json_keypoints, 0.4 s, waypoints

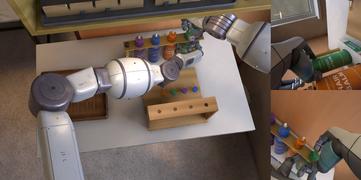R 832 -227 223, 0 -2 -100, 98 19 -1, 46, tips 22 26 153, 30 92 155, 5 91 155. L 821 -227 166, 92 -12 -38, 13 99 0, 26, tips 22 -26 153, 22 -90 155, 9 -56 79. Base. Camera 263 77 1195, 33 -4 -94, -13 -99 0
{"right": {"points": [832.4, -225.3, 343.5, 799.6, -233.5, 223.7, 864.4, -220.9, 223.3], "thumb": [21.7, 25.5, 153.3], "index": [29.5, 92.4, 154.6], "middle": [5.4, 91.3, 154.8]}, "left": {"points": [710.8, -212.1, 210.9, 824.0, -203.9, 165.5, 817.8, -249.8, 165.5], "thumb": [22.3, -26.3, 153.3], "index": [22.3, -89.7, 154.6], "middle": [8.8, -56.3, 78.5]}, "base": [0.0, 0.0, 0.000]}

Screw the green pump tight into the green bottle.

{"right": {"points": [832.4, -229.1, 344.1, 808.9, -251.8, 224.0, 856.8, -206.7, 224.1], "thumb": [21.5, 25.8, 153.4], "index": [29.5, 91.0, 154.9], "middle": [5.3, 91.0, 154.9]}, "left": {"points": [710.7, -213.0, 210.9, 822.8, -212.3, 165.3, 818.9, -242.2, 165.3], "thumb": [25.0, -63.9, 141.3], "index": [28.2, -53.0, 142.5], "middle": [8.8, -56.4, 78.6]}, "base": [0.5, 0.6, 0.000]}
